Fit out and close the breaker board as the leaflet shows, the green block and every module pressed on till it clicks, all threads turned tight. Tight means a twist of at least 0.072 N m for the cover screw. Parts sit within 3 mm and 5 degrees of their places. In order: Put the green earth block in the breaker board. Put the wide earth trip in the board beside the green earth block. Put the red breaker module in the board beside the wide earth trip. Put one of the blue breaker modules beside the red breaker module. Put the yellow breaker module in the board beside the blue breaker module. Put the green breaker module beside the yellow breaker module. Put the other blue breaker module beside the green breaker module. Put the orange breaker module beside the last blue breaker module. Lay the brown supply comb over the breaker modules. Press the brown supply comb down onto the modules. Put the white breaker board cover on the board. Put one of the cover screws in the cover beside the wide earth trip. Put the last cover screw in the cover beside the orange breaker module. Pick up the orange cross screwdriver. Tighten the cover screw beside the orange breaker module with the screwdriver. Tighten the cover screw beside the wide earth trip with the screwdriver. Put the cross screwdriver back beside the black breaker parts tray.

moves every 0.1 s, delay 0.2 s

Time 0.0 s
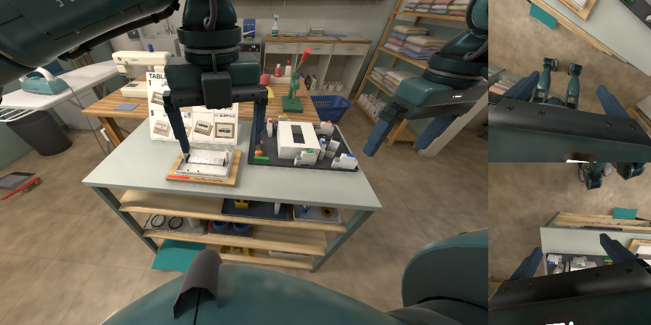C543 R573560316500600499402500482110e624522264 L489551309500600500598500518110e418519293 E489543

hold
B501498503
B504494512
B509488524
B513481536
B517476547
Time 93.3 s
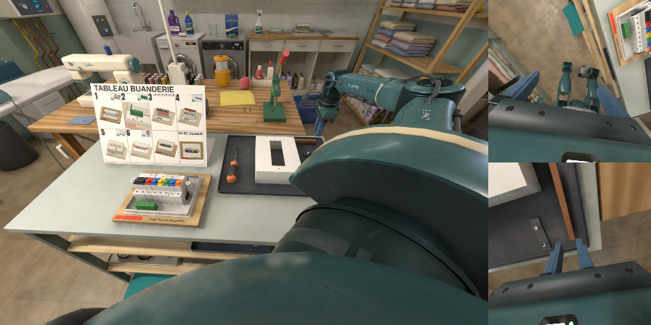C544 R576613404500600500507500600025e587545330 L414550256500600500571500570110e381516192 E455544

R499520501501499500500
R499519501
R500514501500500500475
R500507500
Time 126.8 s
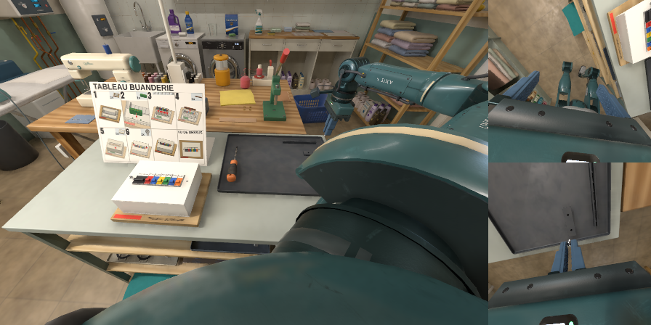C544 R572597383500600501494499600008e601538313 L414549256500600500571500570110e381516192 E455544

R442502474499460500500
R442501474500460500500
R442501474500460500500
R443501475500460500500
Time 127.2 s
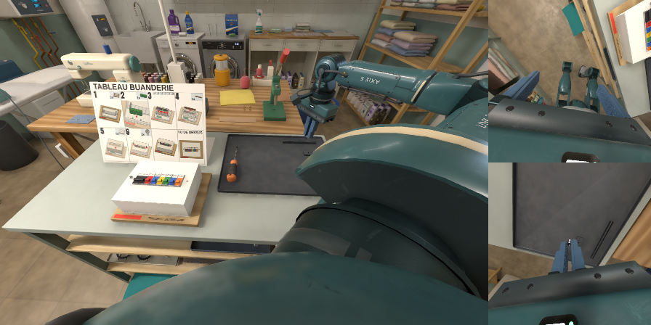C544 R545596371500600501434500575008e598539317 L415549256500600500571500570110e381515192 E455544

R443502475499460500500
R442501475499460500500
R441501474500460500500
R441501474500460501500
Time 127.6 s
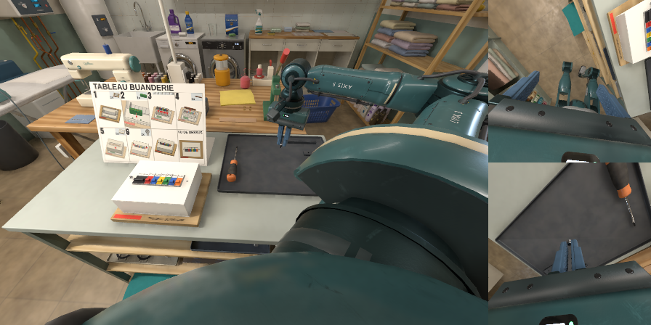C544 R524596362501600500405501532008e589543329 L414549256500600500571500570110e381515192 E455544

R442501474500462501500e457511531
R442501475500462500500e452510529
R444500476500462500500e447508526
R447501476500461500500
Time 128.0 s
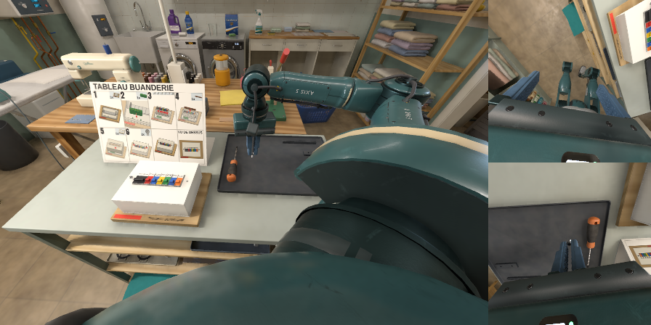C544 R498597351500600500404500474008e570548342 L414549256500600500571500570110e381515192 E455544

R447501477500461501500
R446501477500461501500
R449501478500463500500
R454501480500468500500
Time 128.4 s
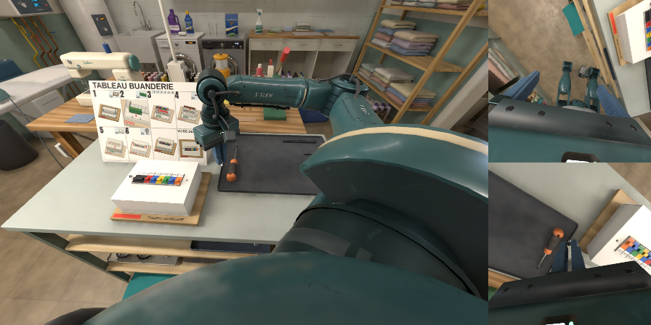C544 R474596340500600500434500425008e546550350 L415548256500600500572500570110e381515192 E455544

R466501485500476501500
R478500490500484501500
R489500496500493501500
R497500499
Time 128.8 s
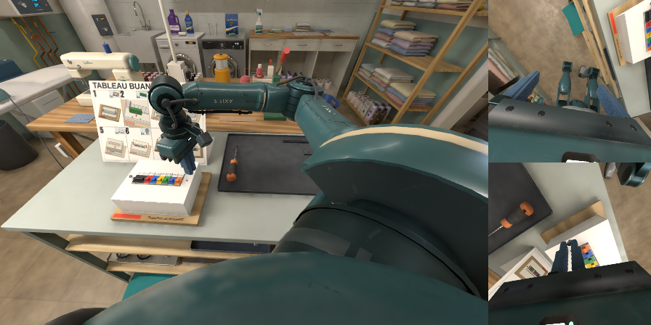C544 R457597333501600500472500404008e529552350 L415548256500600500571500570110e381515192 E455544

hold
R501500500500500500500
R500501500
R499504500
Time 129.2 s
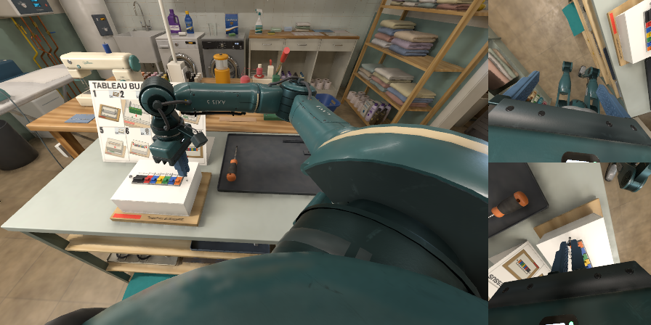C544 R455597332500600500476500403008e528552350 L415548256500600500571500570110e381515192 E455544

R498507500
R498508501
R499508501
hold
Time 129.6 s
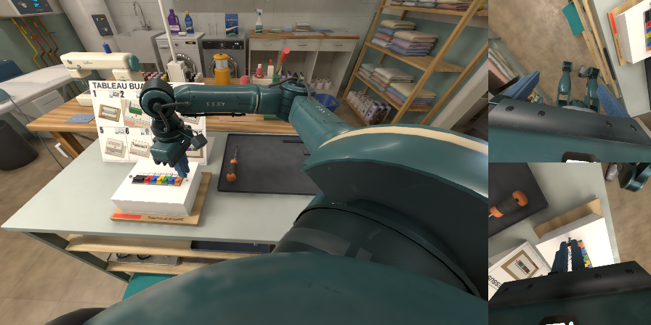C544 R455598332500600500476500403008e528553350 L414548256500600500571500570110e381515192 E455544

hold
hold
hold
R500503500
R500505499
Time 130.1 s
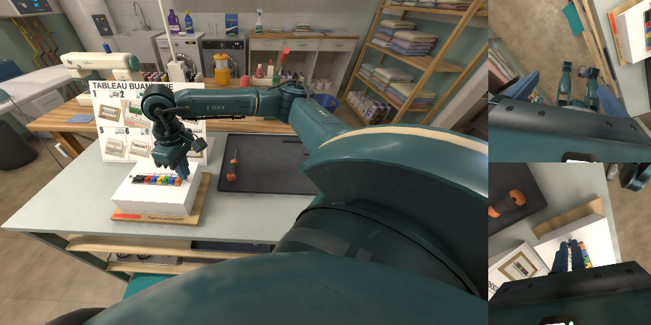C544 R455600332500600500476500403008e528553350 L414548256500600500571500570110e381515192 E455544

R500507499
R499507500
R499507500
R500508500
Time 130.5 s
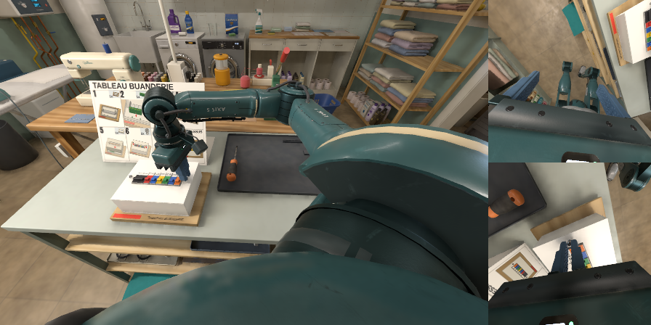C544 R455602332500600500476500403008e528554350 L414548256500600500571500570110e381515192 E455544

R501507500
hold
hold
hold
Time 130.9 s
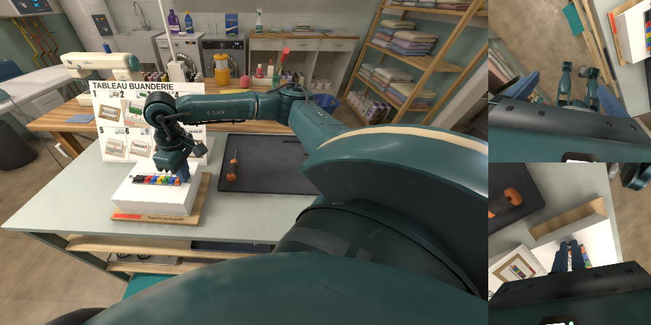C544 R454604332500600500476500403008e528555350 L414548256500600500571500570110e381515192 E455544

R501502500500500500514
hold
R501501501
R500497500
R500490500
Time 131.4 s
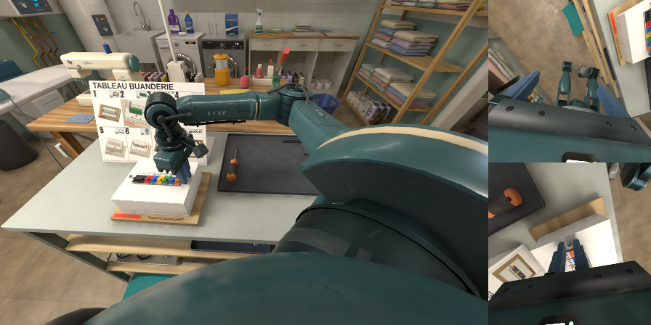C544 R455604332500600500476500403022e528555350 L414548256500600500571500570110e381515192 E455544

R503484502500502500507
R510482507500511500500
R517484512500522500511
R524491518500532500500
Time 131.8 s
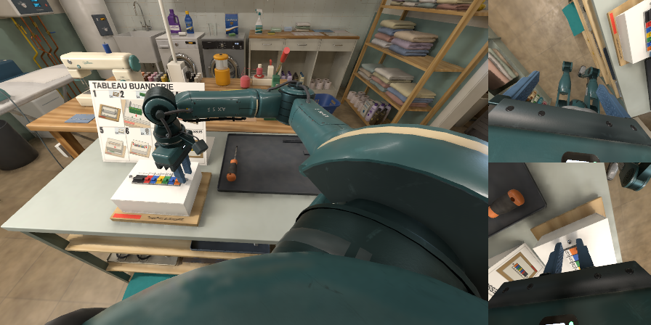C544 R456599333500600500473500404029e530553350 L415548256500600500571500570110e381515192 E455544

R528497520499538500509
R531500521499540499500
R531500522500539499500e534493497
R531500522500539500500e533493495
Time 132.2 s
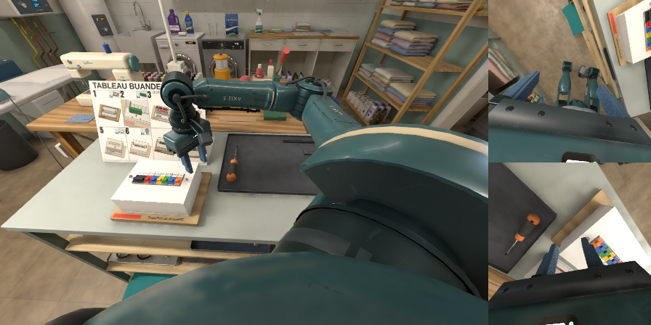C544 R466596340500600500430500428046e543551350 L414548256500600500571500570110e381515192 E455544

R530500522500540500500
R528501520500540500500
R524503517500537500500
R517507512500523500500
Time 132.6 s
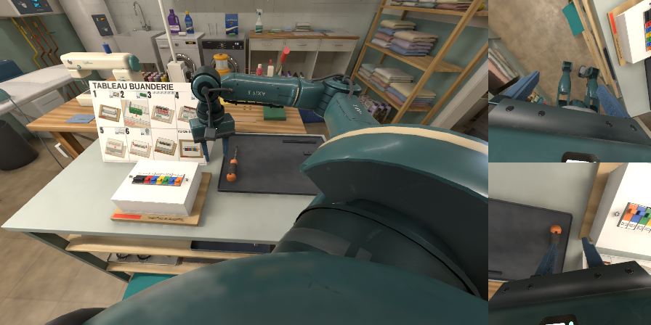C544 R480596350500600500402500479046e556550347 L414548256500600500571500570110e381515192 E455544

R511510508500509500500
R505507504
hold
hold
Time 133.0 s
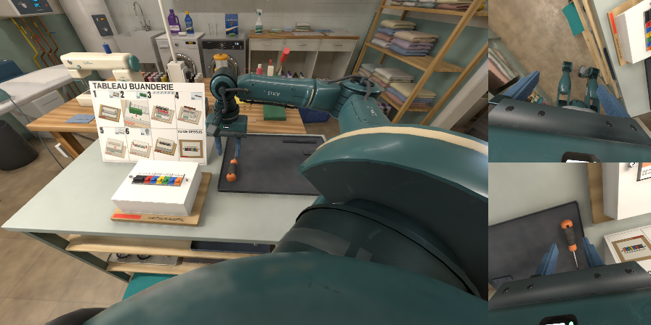C544 R486599354500600500400500508046e562550346 L414548256500600500571500570110e381515192 E455544

R500509500
R501519501
R502532502
R502540502500499500500
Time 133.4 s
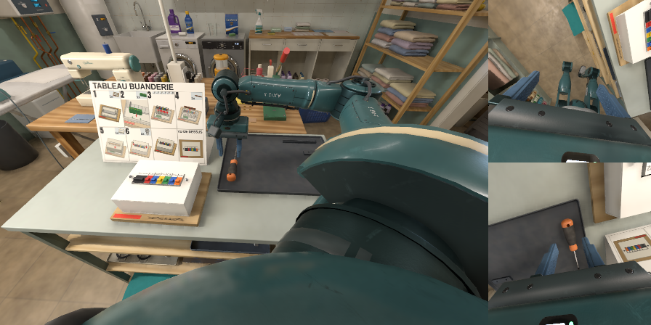C544 R486602355500600500400500508046e562551345 L414548256500600500571500570110e381515192 E455544

R501540501
R501534500
R500527500500500500500
R500521501
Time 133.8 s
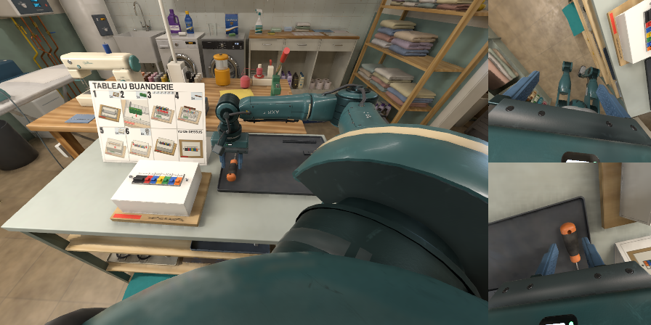C544 R487618355500600500400500507046e562555345 L414548256500600500571500570110e381515192 E455544

R500512500
hold
hold
R500499500500500500460
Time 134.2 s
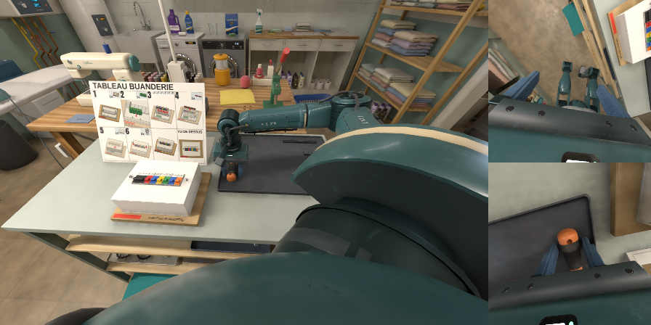C544 R487626355500600500400500507046e561557345 L415548256500600500571500570110e381515192 E455544

R500499500500500500460
R500500500500500500460
R501500500500500500466
hold
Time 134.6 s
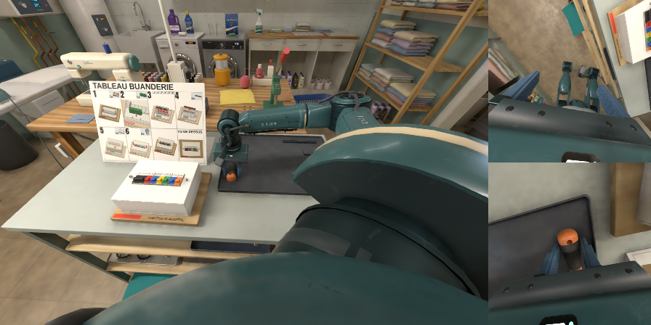C544 R487625355500600500400500507033e561557345 L414548256500600500571500570110e381515192 E455544

R500495500
R500490500
R500483501
R500479500
